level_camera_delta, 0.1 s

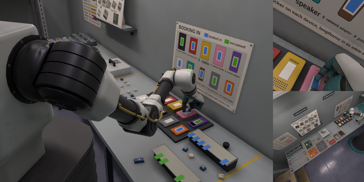R 248 589 876, -18 98 8, 87 12 48, 9, tips 15 29 124, 16 63 125, 6 44 75, -10 40 66, -21 39 60. Base. Camera 634, 0 49 87, 100 -1 0

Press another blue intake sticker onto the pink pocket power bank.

R499506500493500512499t500500500i500501500m500500500r500500500l500500500
